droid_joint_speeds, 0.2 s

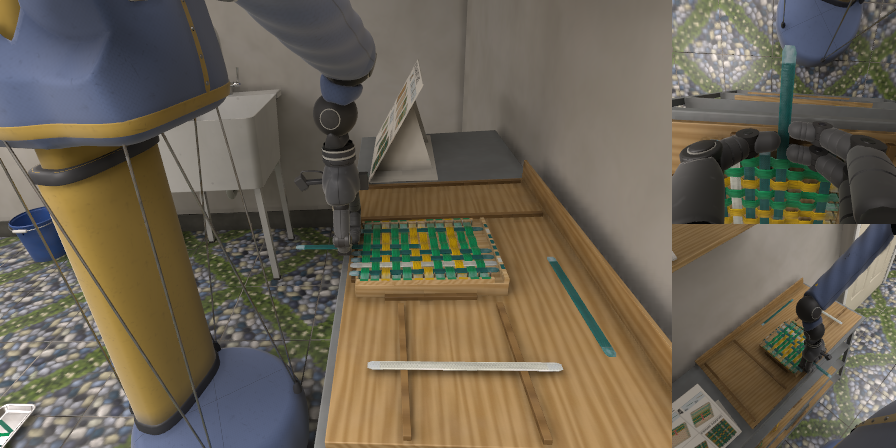R joints 87 26 -116 124 -69 -18 81, 514 -67 45, 0 0 -100, -25 97 0, 7, tips 0 -16 159, 15 14 160, -15 14 160. Torso joints 824. Base. Camera 797 -789 499, -34 82 -46, 94 34 -9

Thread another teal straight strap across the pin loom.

[0.00, 0.00, 0.00, 0.00, 0.00, 0.00, 0.00, 0.95, 0.000, -0.020, 0.010, 0.000, 0.019, 0.006, 0.000, 0.020, 0.005, 0.000, 0.000, 0.000, 0.00]
